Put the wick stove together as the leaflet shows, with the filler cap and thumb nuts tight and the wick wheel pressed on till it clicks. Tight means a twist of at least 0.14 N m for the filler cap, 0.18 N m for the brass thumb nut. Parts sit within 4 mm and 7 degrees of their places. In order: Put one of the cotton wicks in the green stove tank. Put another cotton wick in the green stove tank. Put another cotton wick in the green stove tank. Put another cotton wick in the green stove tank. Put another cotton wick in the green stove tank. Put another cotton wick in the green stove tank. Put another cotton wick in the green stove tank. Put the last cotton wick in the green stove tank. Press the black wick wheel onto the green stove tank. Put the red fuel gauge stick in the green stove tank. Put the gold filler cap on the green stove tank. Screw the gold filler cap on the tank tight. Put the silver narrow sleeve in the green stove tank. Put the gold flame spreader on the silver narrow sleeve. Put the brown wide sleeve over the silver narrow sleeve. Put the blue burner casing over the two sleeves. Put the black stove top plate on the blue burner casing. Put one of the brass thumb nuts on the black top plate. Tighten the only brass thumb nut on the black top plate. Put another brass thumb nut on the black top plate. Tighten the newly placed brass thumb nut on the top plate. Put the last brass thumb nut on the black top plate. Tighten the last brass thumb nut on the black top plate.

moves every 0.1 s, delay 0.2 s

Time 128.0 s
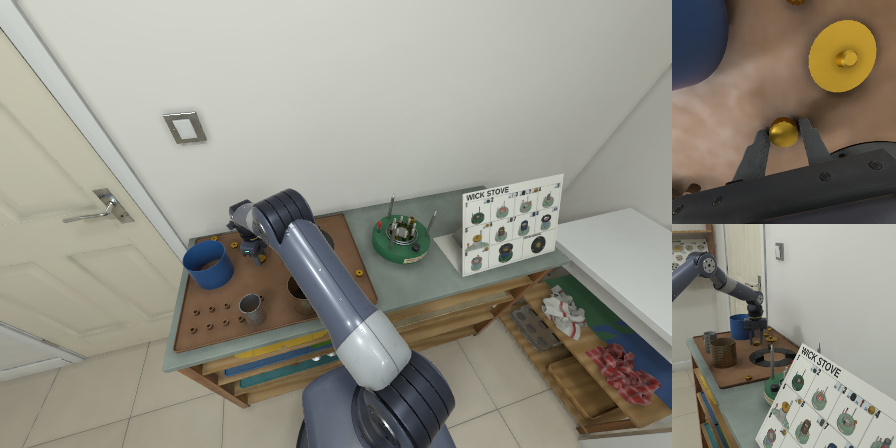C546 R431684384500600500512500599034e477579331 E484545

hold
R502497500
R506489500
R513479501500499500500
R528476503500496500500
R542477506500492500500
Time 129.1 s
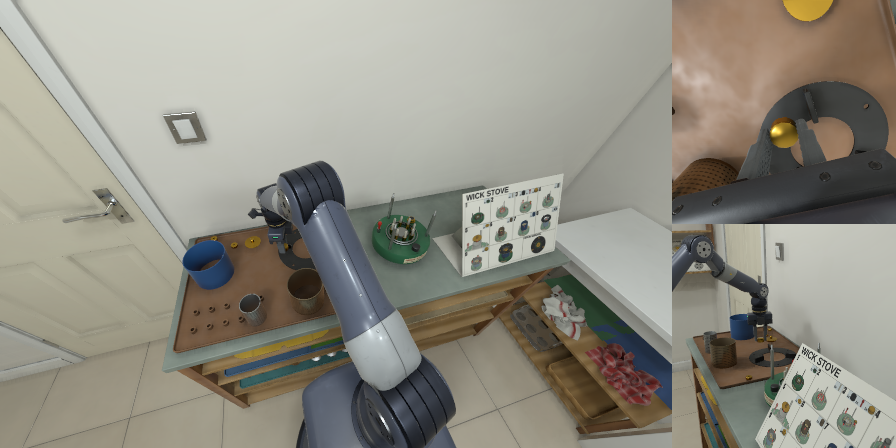C546 R459670389499600500494500600032e495561330 E484545

R554485509500488499500
R554486509500488499500
R554487510499488500500
R553487511499487500500
R554487511500487500500
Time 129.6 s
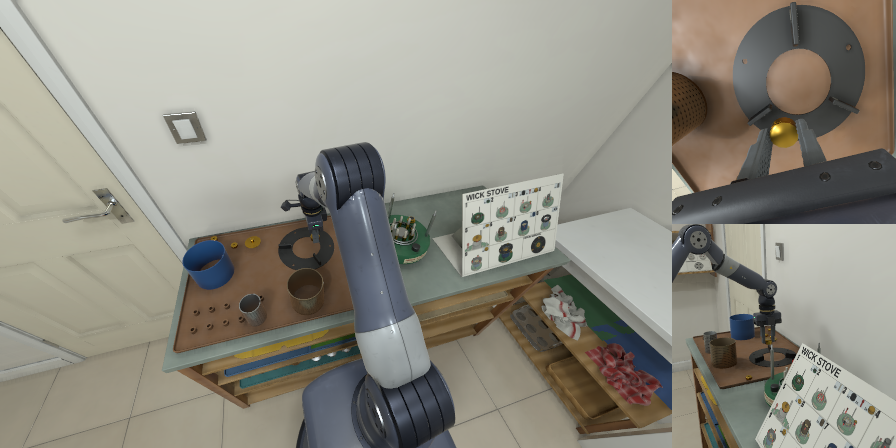C546 R488662395499600500471500596032e510554330 E484545

R553487511501487499500
R553488512500487499500
R553489513500487500500
R554490514500487500500
R554490514500486500500
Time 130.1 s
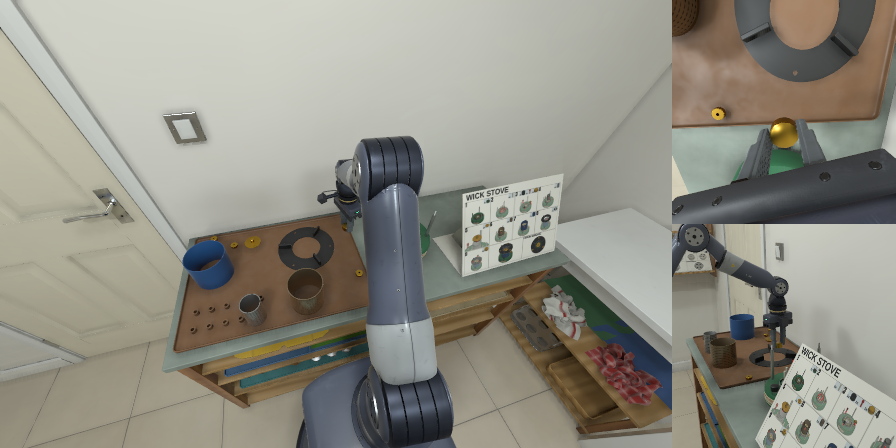C546 R514656401500600500450500587032e522552330 E484545

R552491515500487500500
R552492516501488500500
R553493516501488500500
R553494517500488500500
R552497518500488499500
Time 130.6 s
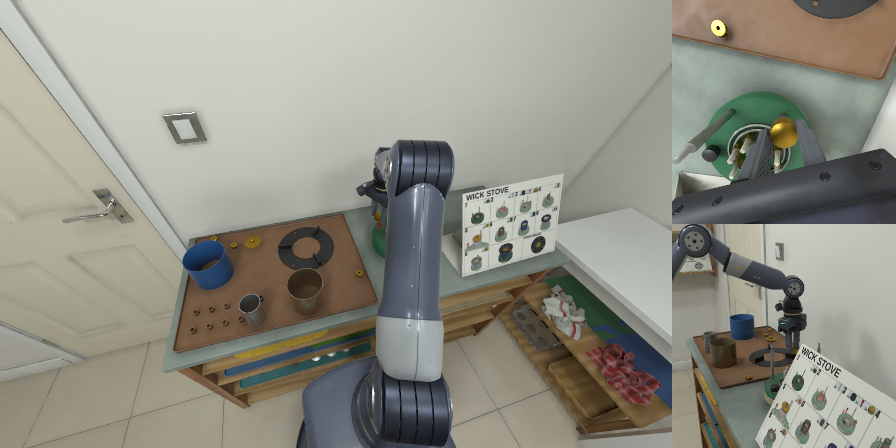C546 R546651411499600500429499570032e538556335 E484545

R552501520500489499500
R549506520500490500500
R542514519500490500500
R534521517501492500500
R521527511501494500500
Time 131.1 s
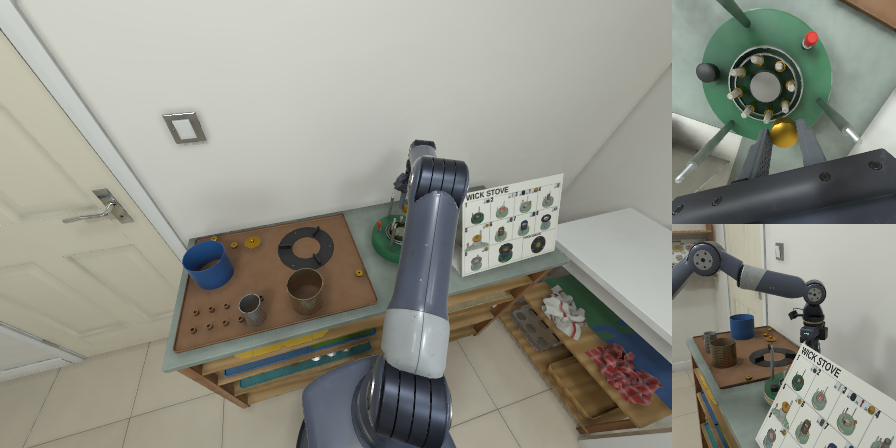C546 R572654422500600499416500554032e551571343 E484545

R510527505
R502516501
hold
R499499499
hold
